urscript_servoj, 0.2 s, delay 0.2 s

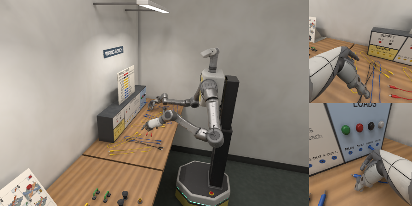R joints 11 23 -15 92 2 -51 82, 686 -316 29, 41 43 -80, 72 -69 0, 12, tips 16 30 122, 18 71 124, 7 47 80, -11 43 72. L joints -17 53 -2 136 26 -57 85, 487 395 184, 34 -49 -80, -82 -57 1, 73, tips 9 10 133, 17 -112 134, 7 -47 81, -10 -44 71. Torso joints 804. Base. Camera 133 1687 932, 22 -90 -37, -97 -25 2
servoj([0.1947, 0.3954, -0.2683, 1.6140, 0.0269, -0.8919, 1.4299]) # right
rq_move(225) # right
set_thumb([0.016, 0.030, 0.122]) # right
set_index([0.018, 0.071, 0.124]) # right
set_middle([0.007, 0.047, 0.080]) # right
set_ring([-0.011, 0.043, 0.072]) # right
servoj([-0.3029, 0.9255, -0.0280, 2.3766, 0.4486, -1.0030, 1.4814]) # left
rq_move(74) # left
set_thumb([0.009, 0.010, 0.133]) # left
set_index([0.017, -0.112, 0.134]) # left
set_middle([0.007, -0.047, 0.081]) # left
set_ring([-0.010, -0.044, 0.071]) # left
set_torso([0.804])
set_base([0.000, 0.000, 0.0000])

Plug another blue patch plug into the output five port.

servoj([0.2067, 0.3618, -0.2697, 1.5271, -0.0046, -0.8242, 1.4321]) # right
rq_move(224) # right
set_thumb([0.017, 0.030, 0.122]) # right
set_index([0.017, 0.071, 0.124]) # right
servoj([-0.3036, 0.9255, -0.0276, 2.3767, 0.4490, -1.0021, 1.4811]) # left
set_index([0.017, -0.112, 0.135]) # left
set_ring([-0.010, -0.043, 0.072]) # left
